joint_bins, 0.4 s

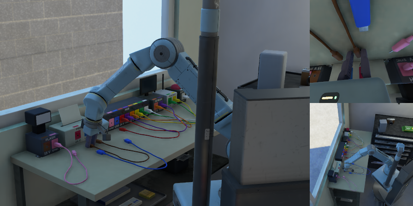R joints -51 41 8 93 -25 38 13, 402 499 15, 18 18 -97, -72 69 0, 20. Torso joints 403. Base. Camera -1134 526 651, 94 -17 -29, -18 -98 1

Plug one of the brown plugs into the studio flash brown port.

128 128 128 129 128 128 128 0 128 128 128 128
